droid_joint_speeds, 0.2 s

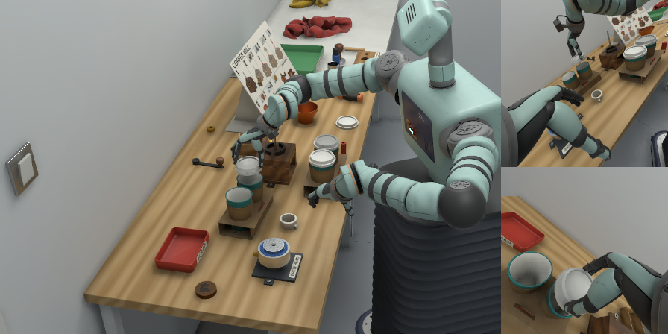R joints 68 46 -46 111 91 -138 148, 546 -157 167, 7 10 -99, 83 -56 0, 65, tips 13 4 105, 18 82 106, 3 81 105. L joints 87 82 -82 133 101 -40 42, 386 116 161, -24 -24 -94, -71 71 0, 81, tips 12 11 103, 18 -89 104, 3 -90 105. Torso joints 218. Base. Camera 826 1443 1182, -15 -83 -54, -97 21 -6

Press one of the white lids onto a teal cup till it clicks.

[0.00, 0.00, 0.00, 0.00, 0.00, 0.00, 0.00, 0.38, 0.000, 0.000, 0.000, 0.000, 0.000, 0.000, 0.000, 0.000, 0.000, 0.00, 0.00, 0.00, 0.00, 0.00, 0.00, 0.00, 0.00, 0.000, 0.000, 0.000, 0.000, 0.000, 0.000, 0.000, 0.000, 0.000, 0.000, 0.000, 0.000, 0.00]
